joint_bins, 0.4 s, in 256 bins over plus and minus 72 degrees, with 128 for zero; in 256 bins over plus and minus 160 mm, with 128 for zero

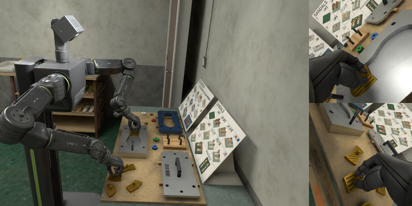R joints 92 94 -130 126 50 -24 21, 360 -323 37, 0 0 -100, 87 50 0, 8, tips 12 29 105, 20 50 105, 6 51 105, -8 34 55, -18 33 50. L joints 93 26 -128 126 27 -72 116, 424 53 58, 5 -1 -100, -99 12 -5, 5, tips 12 -30 104, 20 -49 105, 4 -48 105, -9 -36 47, -18 -35 43. Torso joints 748. Base. Camera 482 -1164 714, 4 93 -36, 100 -2 6

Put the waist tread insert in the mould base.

128 128 128 128 128 128 128 0 129 132 127 128 127 128 127 127 128 128 128 128 128 128 128 128 128 128 128 128 128 128 42 128 131 128 128 124 128 128 124 128 128 128 128 128 128 128 128 128 128 128
